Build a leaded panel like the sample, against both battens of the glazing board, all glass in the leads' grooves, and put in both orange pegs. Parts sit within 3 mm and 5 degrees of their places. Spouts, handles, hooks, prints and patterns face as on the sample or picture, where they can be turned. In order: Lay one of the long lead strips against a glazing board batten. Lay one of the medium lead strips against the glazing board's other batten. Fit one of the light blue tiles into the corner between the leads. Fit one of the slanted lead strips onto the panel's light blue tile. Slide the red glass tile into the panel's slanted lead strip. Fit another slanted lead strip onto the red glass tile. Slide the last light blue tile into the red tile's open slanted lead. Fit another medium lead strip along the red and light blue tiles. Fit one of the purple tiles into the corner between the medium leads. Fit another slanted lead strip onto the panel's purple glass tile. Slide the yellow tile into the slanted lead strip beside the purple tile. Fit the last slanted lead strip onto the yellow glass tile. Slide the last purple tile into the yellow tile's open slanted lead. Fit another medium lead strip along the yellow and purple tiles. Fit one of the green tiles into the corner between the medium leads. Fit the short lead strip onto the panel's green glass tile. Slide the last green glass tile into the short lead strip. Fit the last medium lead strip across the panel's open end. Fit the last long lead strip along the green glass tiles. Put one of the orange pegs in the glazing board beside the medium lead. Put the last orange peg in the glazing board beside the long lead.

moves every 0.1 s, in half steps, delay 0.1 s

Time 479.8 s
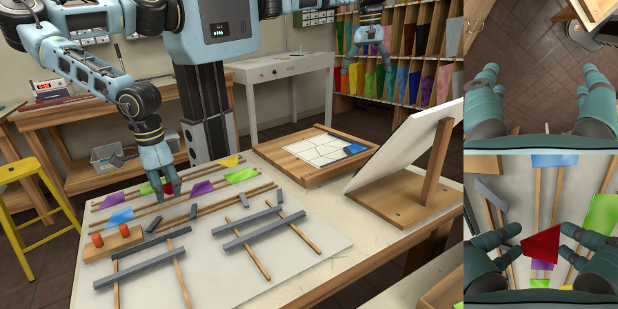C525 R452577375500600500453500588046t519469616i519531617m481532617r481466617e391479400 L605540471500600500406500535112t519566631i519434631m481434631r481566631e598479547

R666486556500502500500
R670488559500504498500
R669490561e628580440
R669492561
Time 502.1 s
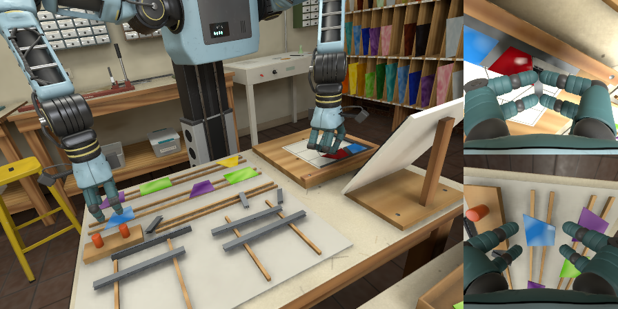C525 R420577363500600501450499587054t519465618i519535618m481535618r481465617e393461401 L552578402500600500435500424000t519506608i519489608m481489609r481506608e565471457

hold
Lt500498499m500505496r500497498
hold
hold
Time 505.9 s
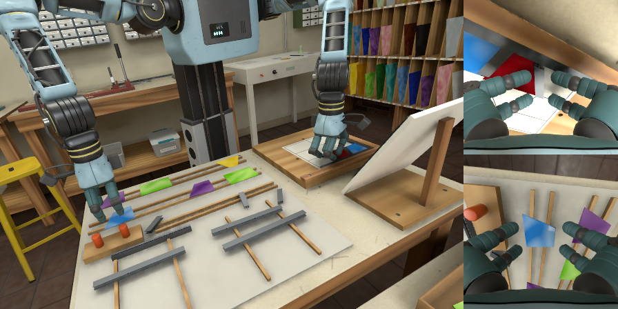C525 R420578363500600500450500587054t519465618i519535618m481535617r481465617e393461401 L554583403500600500435500424022t519520608i519482609m481482609r481518609e569477459

L501482504t500502502e511496506
L501478504t500498500e511494506
Lt500496500e507494506
R501498504
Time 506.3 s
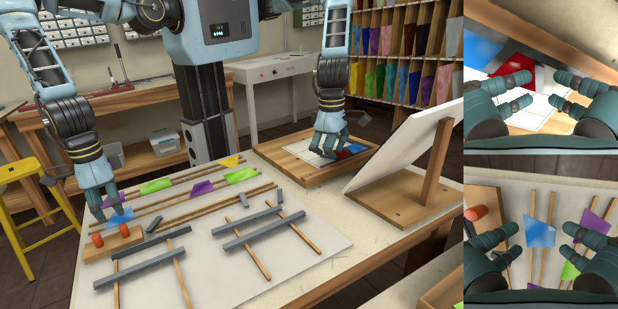C525 R420578363500600500450500587054t519465618i519535618m481535618r481465617e393461401 L555581403500600500435500424023t519521610i519482609m481482609r481518609e570476460

L500496502
hold
hold
hold
R500510502500498500500 L507488506e514500511
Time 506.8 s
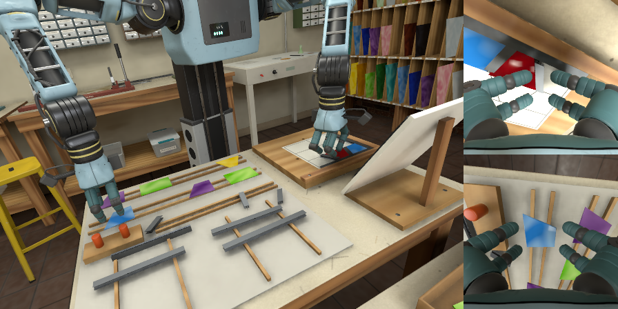C525 R420578363500600500450500587054t519465618i519535618m481535618r481465617e393461401 L554580403500600501435500424020t519519609i519482609m481482609r481518609e571476460

R502524502 L514474509e527498518
R502534502 L526456513e541490529
R502538502498498502500 L533444517e548486536
R502534502 L531446517e545486538
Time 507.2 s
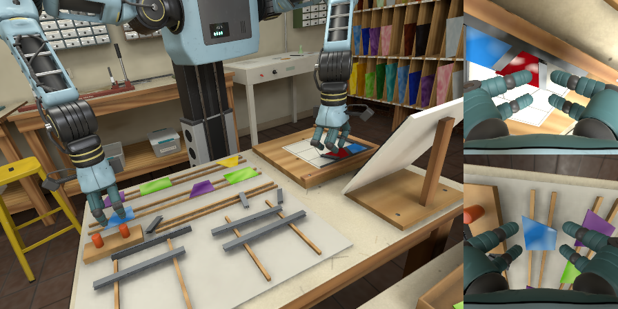C525 R420581363500600500449500586054t519465618i519535618m481535618r481465617e393464400 L556577404500600500435500424020t519519609i519482609m481482609r481518609e574475462

R502528502 L525454515e535490530
R500516502 L516470509e521496519
hold
hold
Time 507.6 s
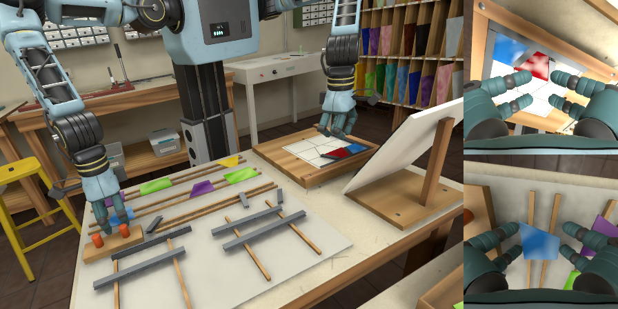C525 R420586363500600500449500586054t519465618i519535618m481535618r481465617e393469399 L560570406500600500435500424020t519519609i519482609m481482609r481518609e580473467

hold
R500502502
hold
Li500499500r500500501
Lt500505507i500494507m500495507r500505508
Lt500519518i500480519m500480519r500520519
Lt500535521i500463522m500463522r500537522
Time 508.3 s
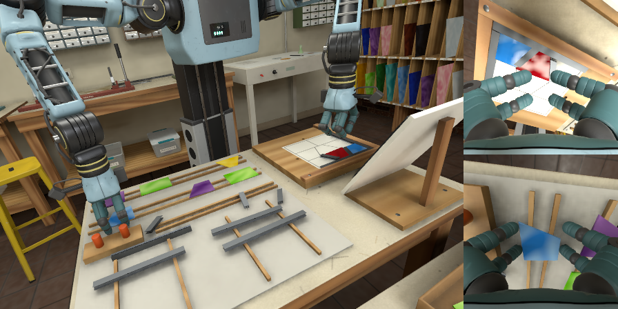C525 R420586363500600500449500586054t519465618i519535617m481535617r481465617e393469399 L561569406500600501435500424022t519520611i519481610m481481610r481519610e581473468

Lt500539514i500462516m500462516r500538516
Li500468505m500468505r500531505
Lt500515500i500482500m500482500
Rt500500499
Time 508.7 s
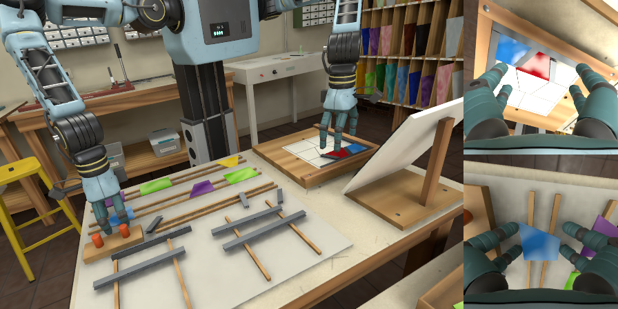C525 R420586363500600500449500586054t519465618i519535617m481535617r481465617e393469399 L561569406500600501435500424102t519560632i519442632m481442632r481558632e581473468

hold
Rt500506495i500494496m500494496r500506496 Lr500502500
Rt500502500i500496499m500496499r500504499
Rt500502500i500495499m500495499r500505499
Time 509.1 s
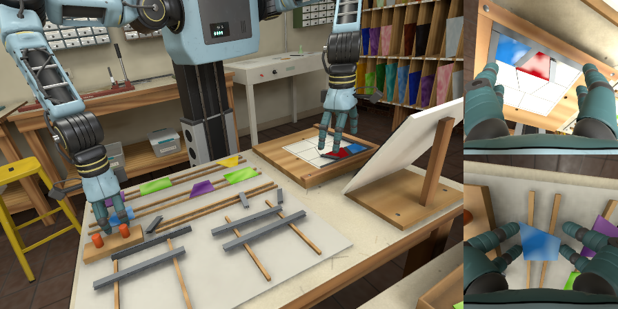C525 R420586363500600500449500586053t519466617i519535617m481535617r481465617e393469399 L561569406500600501435500424112t519566631i519434631m481434631r481565631e581473468

hold
hold
R500482502 L498496508493500505500t500494500i500506500m500506500r500494500
R503464505502502498500 L493492513485502513500t500488500i500512500m500512500r500488500
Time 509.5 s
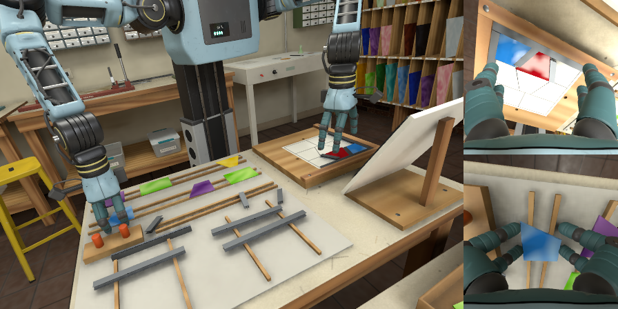C525 R420586363500600500449500586045t519468616i519529616m481533616r481467617e393469399 L561569406499600500435500424112t519566631i519434631m481434631r481566631e581473468

R522442513509506498500m500495499 L487486524474502525500r500488500
R550430525521514496500 L481482535462504537500t500490499i500511499m500511499r500489499
R592436539538526493500 L475478544451506549500t500489500i500510500m500511500r500489500
R626450552553536490500 L468474549441508559500t500489500i500511500m500511500r500489500
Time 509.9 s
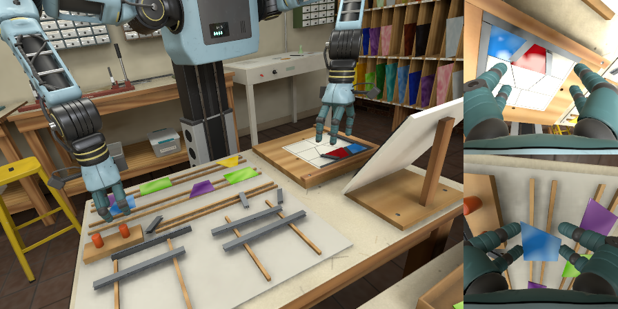C525 R423579364501600504452497587045t519468616i519529616m481533617r481467617e393464400 L559567408489599489435485426092t519554631i519446631m481445631r481554631e588471475

R650464563566542489500 L462470547435508566500t500489500i500512500m500512500r500488500
R662470568570546486500 L461470543433508570500t500499500i500503500m500503500r500497500
R665472570572546486500 L462474535431508570500t500495500i500508500m500509500r500491500
R665472572572546486500 L464480525431506570500t500499500i500501500m500501500r500499500
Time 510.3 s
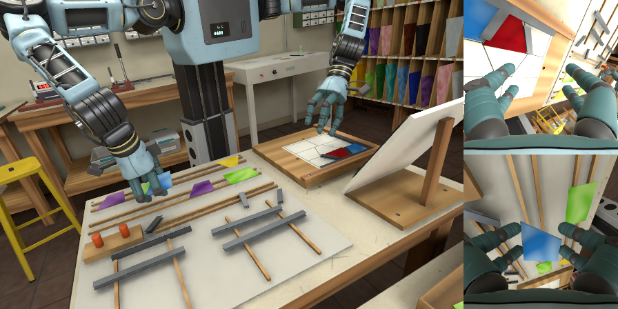C525 R448572375512592537473467590045t519468616i519529616m481533617r481467617e393476397 L551562415452577458447436444070t519543631i519457631m481457631r481543631e601480498

R665472572574546487500 L467488514429506567500t500495500i500506500m500506500r500494500
R665472572574546487500 L469494502431504568500t500498500i500502500m500501500r500499500
R665474572572546486500 L471500492436504563500t500497500i500505500m500505500r500494500
R665474572572548486500 L473502484442502555500t500500499i500500499m500500499r500501500
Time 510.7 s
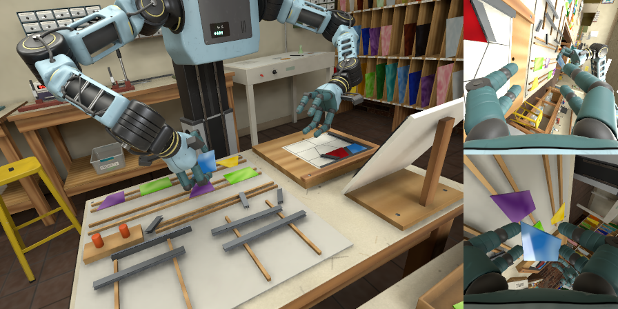C525 R475568386532570564491435575045t519468616i519529616m481533617r481467617e400498395 L544559416428536441475407474061t519539631i519461631m481461631r481538631e598506517

R664476574572548486500e565594509 L477502483454500544500m500499500r500501500
R664476574572548486500 L480502486467498532500t500501500i500498500m500498500
R662476576572548486500 L487502491480498520500i500499500
R660478576570548488500
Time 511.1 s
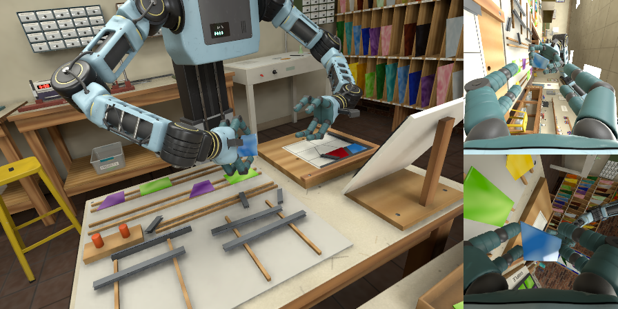C525 R498564396551542575500413549045t519468616i519529616m481533617r481467617e410515396 L540559414423506437495400495061t519539631i519461631m481461631r481538631e587523518

R644480572564546488500
R625486566557540491500e548568546
R595492556542532492500e535550540
R565498544532524494500
